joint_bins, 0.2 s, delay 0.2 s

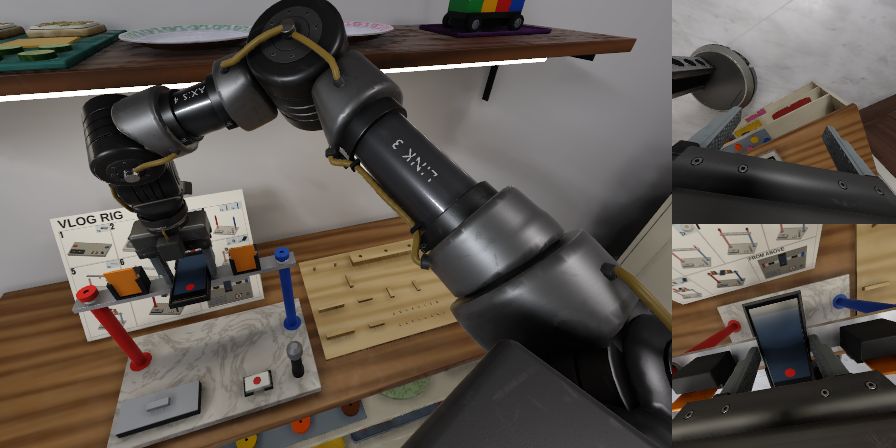R joints 116 3 -124 79 -63 29 8, 592 -83 256, 3 -1 -100, -37 -93 0, 66. L joints 144 64 -130 136 -82 22 92, 355 411 295, 0 0 -100, 89 46 0, 110. Torso joints 731. Base. Head -38 38. Camera 118 -53 679, 61 -49 -62, -62 -78 0

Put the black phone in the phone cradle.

133 129 130 130 125 131 128 147 128 128 128 128 128 128 128 255 128 128 128 128 128 128
